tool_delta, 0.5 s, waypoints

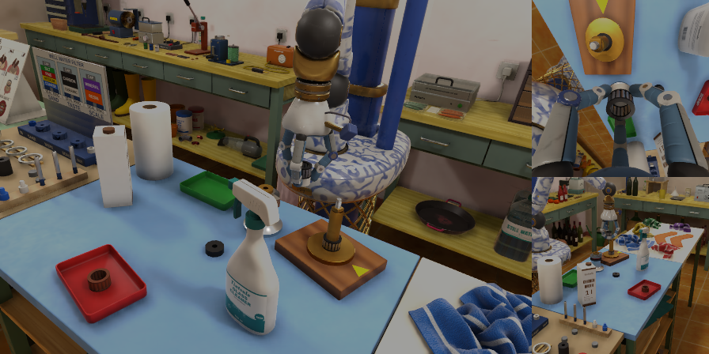R 88 325 634, 0 100 0, -99 0 -17, 30, tips 0 -23 146, 19 11 146, -20 11 146. Base. Camera 502, 3 47 88, 100 -6 0

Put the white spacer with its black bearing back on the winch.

R539434517501500500485t500510496i487493494m515493493 B500500500
